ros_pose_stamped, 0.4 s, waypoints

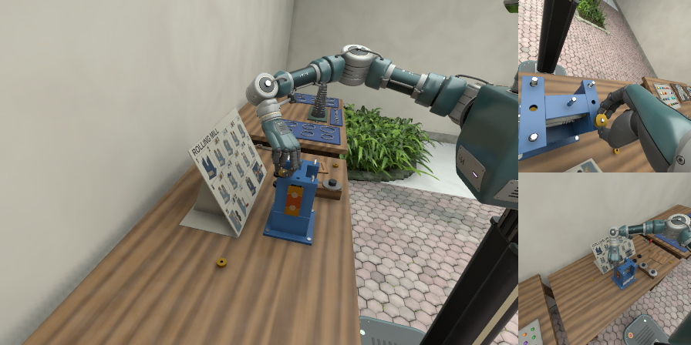R 529 -11 982, 0 0 -100, -77 64 0, 16, tips 9 32 123, 24 62 125, 6 63 124, -10 40 60, -21 40 54. Base. Camera 473 690 1362, 15 -86 -49, -97 -22 8
pose: {position: {x: 0.5295, y: -0.0108, z: 0.9820}, orientation: {x: -0.427, y: 0.904, z: 0.003, w: 0.000}}
gripper: {position: 0.0161}
thumb: {thumb_x: 0.0091, thumb_y: 0.0316, thumb_z: 0.1229}
index: {index_x: 0.0242, index_y: 0.0622, index_z: 0.1246}
middle: {middle_x: 0.0063, middle_y: 0.0632, middle_z: 0.1242}
ring: {ring_x: -0.0098, ring_y: 0.0400, ring_z: 0.0596}
little: {little_x: -0.0213, little_y: 0.0401, little_z: 0.0539}
base: {forward: 0.0000, left: 0.0000, turn_left: 0.000}

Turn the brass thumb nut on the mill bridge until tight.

pose: {position: {x: 0.5275, y: -0.0112, z: 0.9820}, orientation: {x: -0.142, y: 0.990, z: 0.002, w: -0.001}}
gripper: {position: 0.0002}
thumb: {thumb_x: 0.0231, thumb_y: 0.0647, thumb_z: 0.1080}
index: {index_x: 0.0212, index_y: 0.0462, index_z: 0.1187}
middle: {middle_x: 0.0053, middle_y: 0.0472, middle_z: 0.1167}
ring: {ring_x: -0.0098, ring_y: 0.0417, ring_z: 0.0562}
little: {little_x: -0.0214, little_y: 0.0415, little_z: 0.0509}
base: {forward: -0.0004, left: 0.0000, turn_left: 0.000}
